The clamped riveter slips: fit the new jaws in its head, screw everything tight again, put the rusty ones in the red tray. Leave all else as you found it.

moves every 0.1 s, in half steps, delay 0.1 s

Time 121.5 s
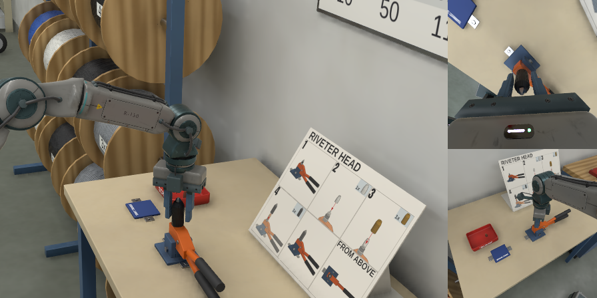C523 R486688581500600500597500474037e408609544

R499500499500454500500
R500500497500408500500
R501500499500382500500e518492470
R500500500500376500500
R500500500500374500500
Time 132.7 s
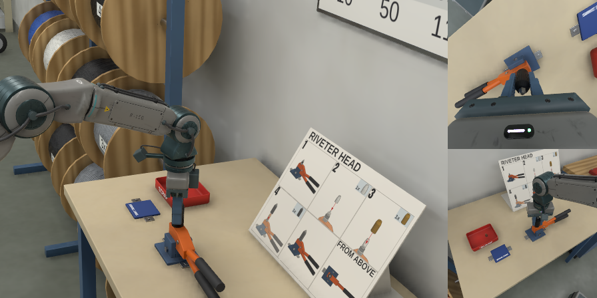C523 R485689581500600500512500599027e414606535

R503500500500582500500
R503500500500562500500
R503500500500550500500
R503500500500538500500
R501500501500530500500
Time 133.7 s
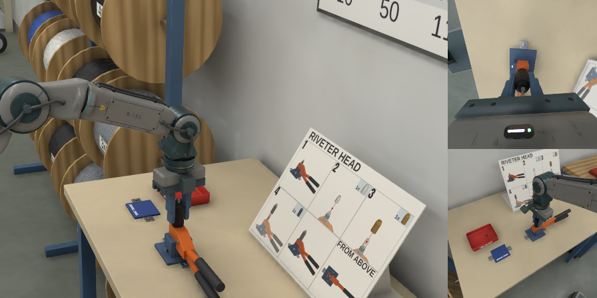C523 R486689581500600500584500555026e411607540

hold
R501500501500504500500
R501500501500506500500
R501500501500506500500
R501500501500506500500
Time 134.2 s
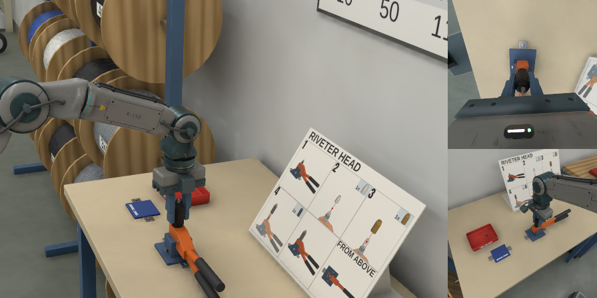C523 R486689581500600500586500551026e411607540

R501500501500506500500
R501500501500506500500
R501500501500506500500
R501500501500506500500
R501500501500506500500
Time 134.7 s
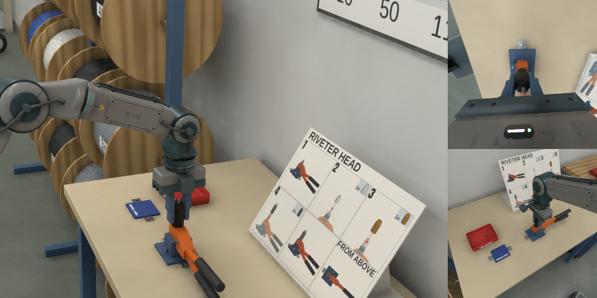C523 R486689581500600500588500547026e411607540

hold
R501500501500504500500
R501500501500506500500
R501500501500510500500
R501500501500514500500
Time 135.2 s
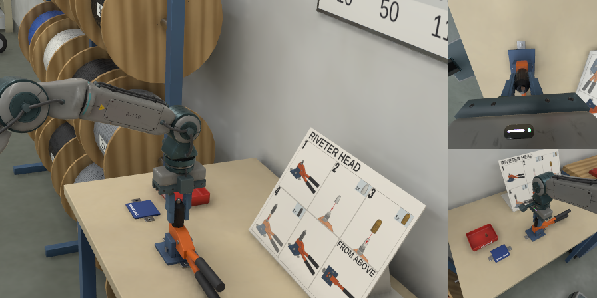C523 R486689581500600500590500544026e411607540

R500500500500500500500
hold
hold
hold
hold
R500500500500496500534
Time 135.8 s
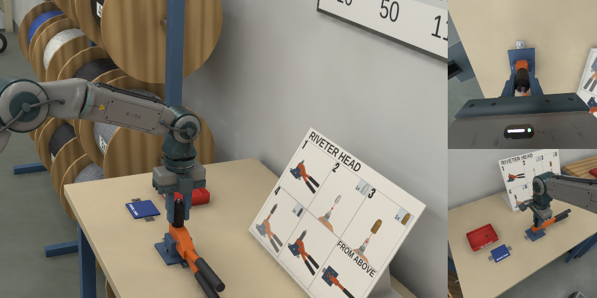C523 R486689581500600500591500541026e410607541

hold
R500500500500498500500
hold
hold
R500484500
R500464500
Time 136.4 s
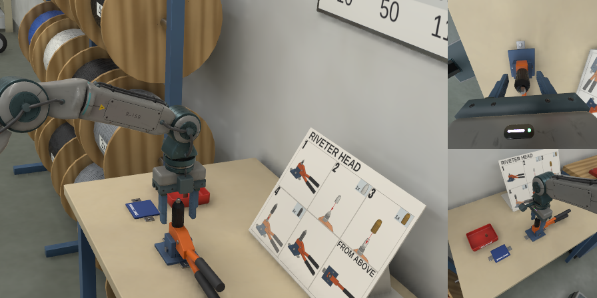C523 R486689581500600500590500543060e410607541

R500434500
R499410499
R491394492
R478394482
R458408469
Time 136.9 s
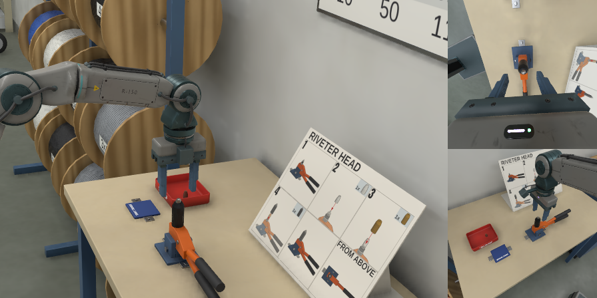C523 R484668580500600500590500543060e408603538

R441428458
R441452458
R454470467
R475488482
R490496493
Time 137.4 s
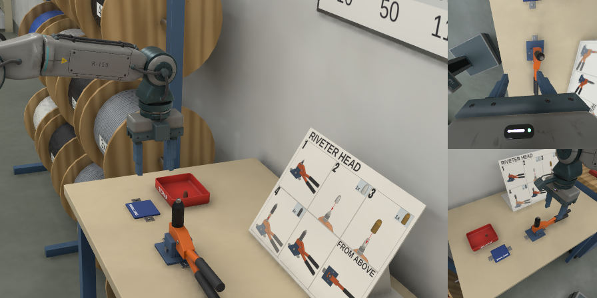C523 R472654571501600500590499543060e395588529

hold
hold
hold
hold
hold
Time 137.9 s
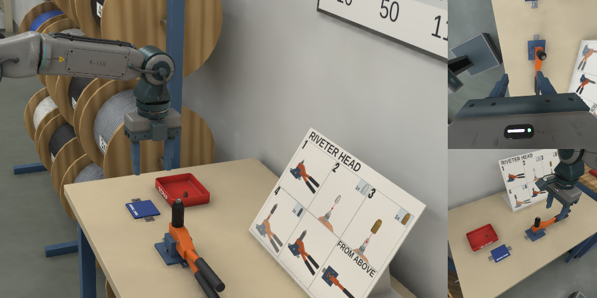C523 R471654571500600500590500543060e394587528

hold
hold
hold
hold
hold
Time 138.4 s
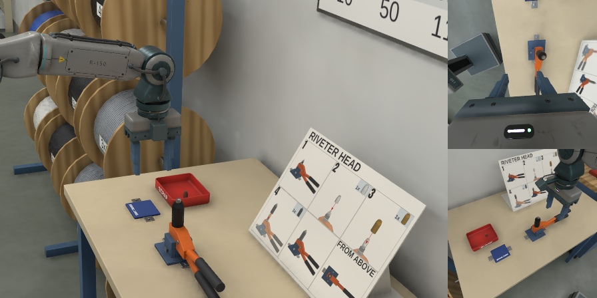C523 R471654571500600500590500543060e394588528

done
